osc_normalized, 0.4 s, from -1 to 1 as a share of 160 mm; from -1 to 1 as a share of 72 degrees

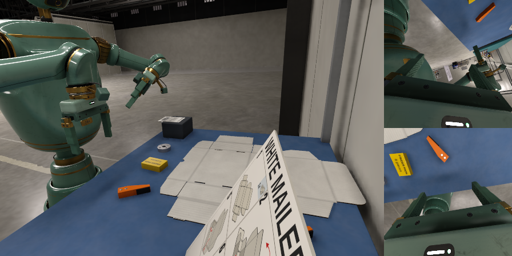R 411 -232 166, 0 0 -100, 0 -100 0, 110. L 354 49 218, -24 -79 -57, 68 -55 48, 110. Base. Camera 868 -662 377, -34 88 -33, 94 33 -6

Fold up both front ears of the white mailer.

[0.000, 0.000, 0.000, 0.000, 0.000, 0.000, -1.00, 0.043, 0.331, -0.172, 0.244, -0.182, -0.201, -1.00, 0.000, 0.000, 0.000]
